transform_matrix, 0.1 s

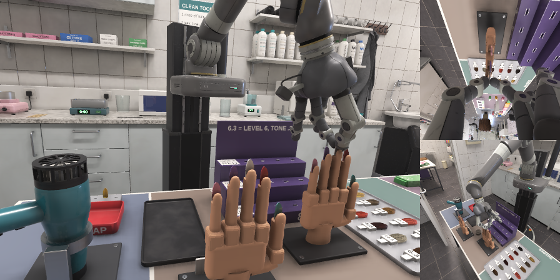R 691 21 246, 10 40 -91, -98 22 -1, 0, tips 0 -13 175, 30 104 173, 0 9 178, -30 97 176. Camera 998 -436 342, -86 45 -22, 45 89 5
matrix: -0.195 -0.976 0.100 0.691 -0.892 0.219 0.395 0.021 -0.408 -0.012 -0.913 0.246; gripper: 0.000; thumb: 0.000 -0.013 0.175; index: 0.030 0.104 0.173; middle: 0.000 0.009 0.178; ring: -0.030 0.097 0.176

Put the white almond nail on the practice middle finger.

matrix: -0.195 -0.976 0.100 0.691 -0.892 0.219 0.395 0.022 -0.408 -0.013 -0.913 0.246; gripper: 0.005; thumb: 0.000 -0.017 0.174; index: 0.030 0.103 0.174; middle: 0.000 0.012 0.177
